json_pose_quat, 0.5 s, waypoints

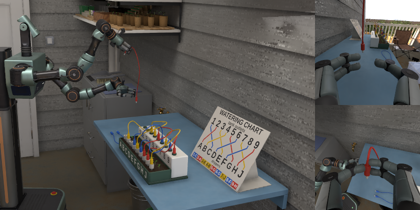R 696 -103 482, 58 45 -68, 62 -79 0, 6, tips 0 -13 128, 12 10 130, -12 11 130. L 700 10 176, 41 -90 -14, -91 -42 0, 28, tips 0 23 130, 12 -22 131, -12 -22 131. Base. Camera 793 -2464 842, 4 96 -28, 100 -3 2
{"right": {"position": [0.696, -0.103, 0.482], "rotation": [0.132, -0.866, -0.298, -0.379], "gripper": 0.006, "thumb": [0.000, -0.013, 0.128], "index": [0.012, 0.010, 0.130], "middle": [-0.012, 0.011, 0.130]}, "left": {"position": [0.700, 0.010, 0.176], "rotation": [0.354, 0.635, -0.409, 0.552], "gripper": 0.028, "thumb": [0.000, 0.023, 0.130], "index": [0.012, -0.022, 0.131], "middle": [-0.012, -0.022, 0.131]}, "base": [0.000, 0.000, 0.000]}

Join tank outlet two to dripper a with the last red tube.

{"right": {"gripper": 0.000, "thumb": [0.000, 0.000, 0.121], "index": [0.012, 0.001, 0.125], "middle": [-0.012, -0.001, 0.124]}, "left": {"position": [0.726, -0.019, 0.180], "rotation": [0.327, 0.640, -0.426, 0.549], "index": [0.012, -0.023, 0.131], "middle": [-0.012, -0.023, 0.131]}}
